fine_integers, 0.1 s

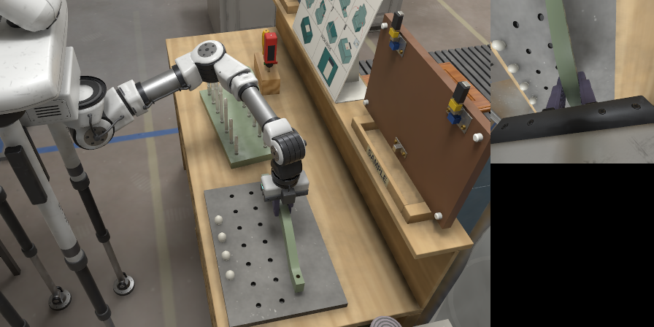R 699 -266 136, 0 0 -100, 100 -1 0, 22. Camera 448 -966 1079, 15 68 -72, 98 -21 0
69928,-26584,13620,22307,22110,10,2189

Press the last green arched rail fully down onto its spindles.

69520,-23731,17720,22210,22208,10,0
